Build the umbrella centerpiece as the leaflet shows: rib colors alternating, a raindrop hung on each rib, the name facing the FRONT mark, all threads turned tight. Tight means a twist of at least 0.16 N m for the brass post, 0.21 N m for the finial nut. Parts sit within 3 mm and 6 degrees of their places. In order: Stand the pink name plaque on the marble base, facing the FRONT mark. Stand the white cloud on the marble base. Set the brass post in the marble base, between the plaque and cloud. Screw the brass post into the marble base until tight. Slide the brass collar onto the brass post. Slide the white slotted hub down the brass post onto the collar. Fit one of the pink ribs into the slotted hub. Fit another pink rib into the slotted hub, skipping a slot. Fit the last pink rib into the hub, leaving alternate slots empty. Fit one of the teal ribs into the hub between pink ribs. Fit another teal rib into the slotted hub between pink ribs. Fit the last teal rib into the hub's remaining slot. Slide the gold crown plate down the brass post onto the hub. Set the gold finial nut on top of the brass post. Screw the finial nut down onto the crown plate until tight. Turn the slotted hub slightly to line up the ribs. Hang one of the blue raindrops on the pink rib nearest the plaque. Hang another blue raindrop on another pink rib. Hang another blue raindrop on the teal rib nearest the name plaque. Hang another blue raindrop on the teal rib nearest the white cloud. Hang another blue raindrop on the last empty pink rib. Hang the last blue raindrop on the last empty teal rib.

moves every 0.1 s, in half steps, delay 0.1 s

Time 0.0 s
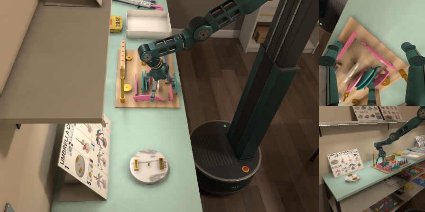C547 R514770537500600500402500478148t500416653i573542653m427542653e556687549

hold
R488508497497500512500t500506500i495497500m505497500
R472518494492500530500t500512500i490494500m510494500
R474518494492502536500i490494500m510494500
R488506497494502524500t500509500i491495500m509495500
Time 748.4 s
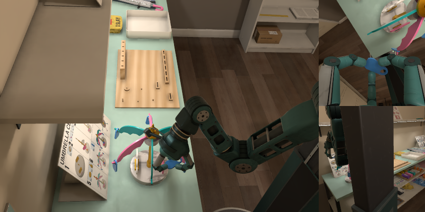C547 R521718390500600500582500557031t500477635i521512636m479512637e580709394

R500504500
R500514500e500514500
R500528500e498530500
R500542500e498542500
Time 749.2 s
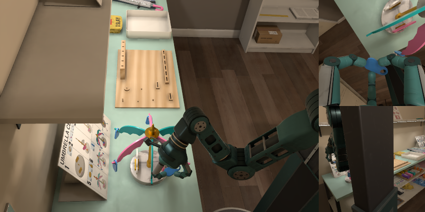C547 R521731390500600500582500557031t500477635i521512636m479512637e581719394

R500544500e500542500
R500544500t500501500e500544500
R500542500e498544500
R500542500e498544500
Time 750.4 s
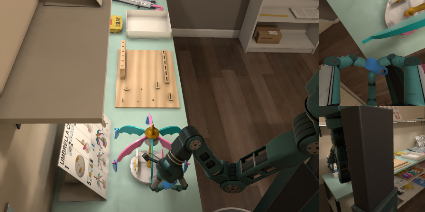C547 R521752390500600500582500557031t500477636i521512636m479512637e580743394

hold
hold
R498490498507498507500
R495474495515496517500
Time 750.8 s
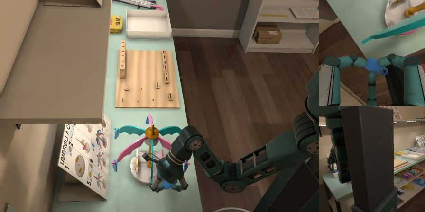C547 R521752390500600500582500557031t500477636i521512636m479512637e580743394

R490454490535490530500
R480444486555484534500
R471456481573478523500
R465480478583478502500
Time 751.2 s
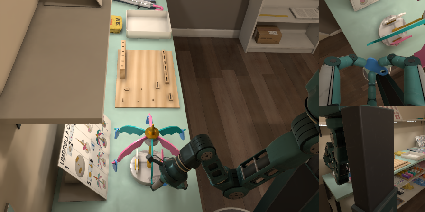C547 R518742389479594527577499564031t500477636i521512636m479512637e581743388

R465512478585478478500
R468534482582480461500
R474550487578482448500
R480556488572482443500
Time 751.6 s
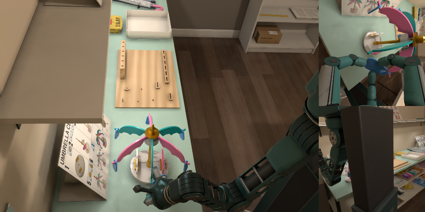C547 R511745386485567573562449560030t500477636i521512636m479512637e578740374

R484554489565484440500
R487552492559484439500
R490546496551486440500
R494540501545488441500
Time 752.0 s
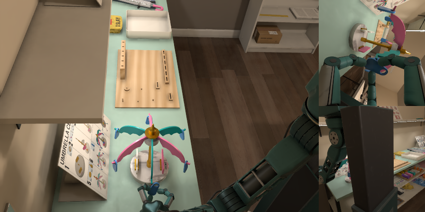C547 R508755385497530595524408530030t500477636i521512636m479512637e573734365

R497528508533492451500
R500520514520496465500
R502512514509498481500
hold
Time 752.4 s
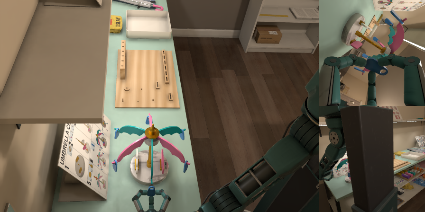C547 R508759386499510600493401510031t500477636i521512636m479512637e566726360

hold
hold
R501500506496500501500
R502500514494500501500
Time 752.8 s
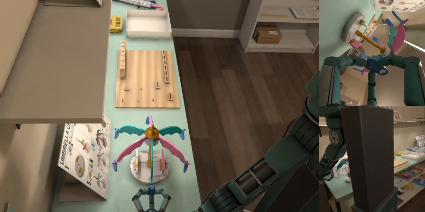C547 R508759387499510600492401510031t500477636i521512636m479512637e565726361

R503502519
R501504518498500502500
R501504518
R499504516
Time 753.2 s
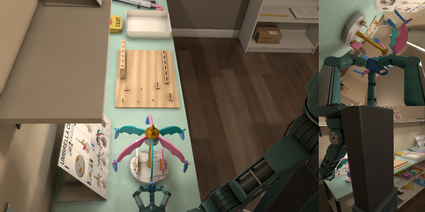C547 R508760391498513599493401513031t500477636i521512636m479512637e567729363

R499506518
R499506518
R500506512
R501508504
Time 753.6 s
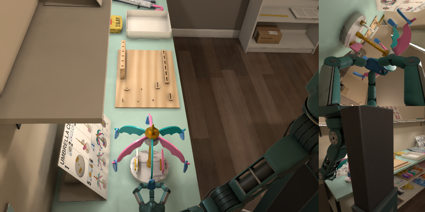C547 R508761394498513599493401513031t500477636i521512636m479512637e568730365

R500506500
hold
hold
hold
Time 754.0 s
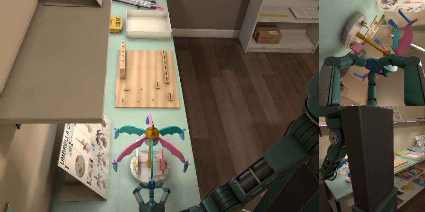C547 R508762394498513599493401512031t500477636i521512636m479512637e568731365

Rt500499500i496498498m504498498
Ri497499498
Ri498499499m503499499
Rt500499500m502499499
Ri499499499
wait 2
Rm501499499
Rt500499500i499500500m500500499
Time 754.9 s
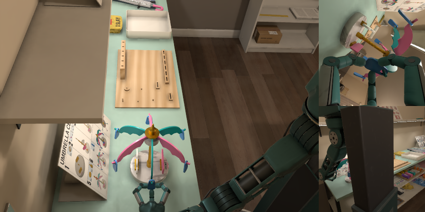C547 R508762394498513599493401513032t500476636i521512636m479512637e568731365

Rt500498501i501500501m499501500
Ri501501500m498501500
hold
hold
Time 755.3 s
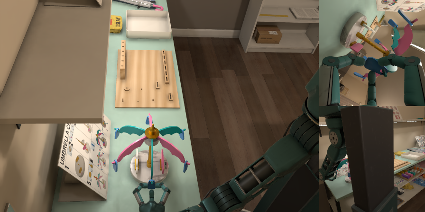C547 R508762394498513599493401513033t500474636i522512637m479512636e568731365

hold
Rt500497500i503502500m497502500
Rt500495500i505503500m495503500
hold
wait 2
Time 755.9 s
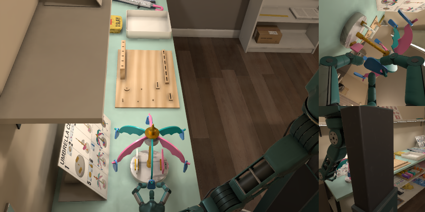C547 R508762394498513599493401513044t500470636i526515636m474515637e568731365

hold
R500500498
R500498488
R500496476
R501494456
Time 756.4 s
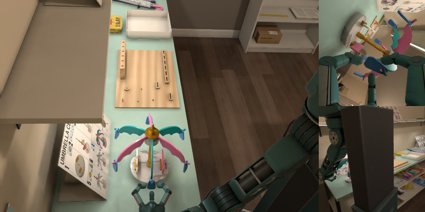C547 R508762393498513599493401512046t500469637i527516636m473516637e568730365

R503494444
R502494450
R501496468
R500496486
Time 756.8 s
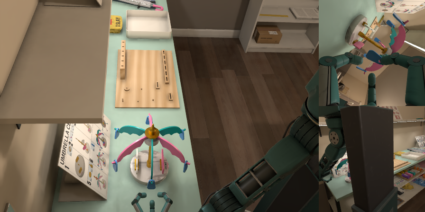C547 R508761383498512599493401512046t500469637i527516636m473516637e566726359

hold
R500500500
hold
hold
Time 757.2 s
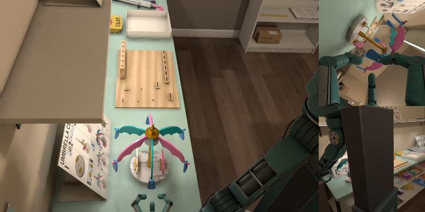C547 R508760382498513599493401513046t500469637i527516636m473516637e565725358

Rt500501501i499500501m501500501
hold
hold
hold
Rt500501501
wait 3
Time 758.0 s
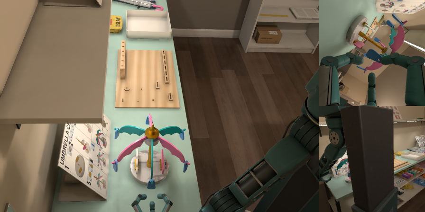C547 R508760382498513599493401513044t500471638i527515637m473515638e565725358

Rt500501500
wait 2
R498496500495500507500t500511501i495497502m505497502
R498490498489500518500
R498476498480500535500t500509501i495497502m505497502
R498460498474500548500t500503501i495497502m505497502
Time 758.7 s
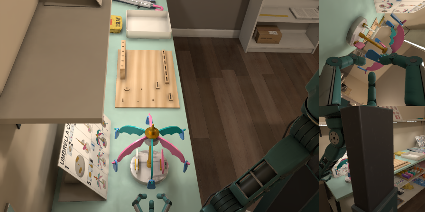C547 R508760382498516599499401516034t500479639i524514639m476514639e567727359

R498436502468500557500i495497502m505497502
R499412508465502563500t500500501i495497502m505497502
R498394514462504567500t500499502i496497502m504497502
R496380524460506568500i498499503m502499503
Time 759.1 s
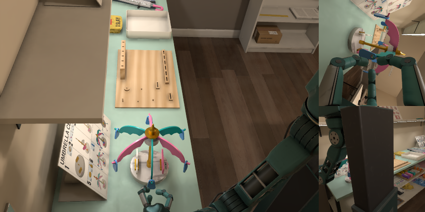C547 R507748382488535593535414537024t500482640i518511641m481511642e575735364

R492372533458508570500t500499502i500500503m500500503
R488370547458508568500i502501503m498501503
R484376560458510566500t500499501i503501503m497502503
R481386578459510560500t500499501i503502503m497502503
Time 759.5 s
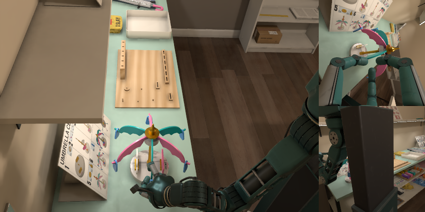C547 R506724387470552580569454556023t500481642i517510645m482510645e574736368

R478400592462510556500i503502503m497502503
R478418606465510549500t500499502i503502503m497502503
R480436618469510541500t500498503i503502503m497502503
R485452627472510534500t500497504i503502503m497502503
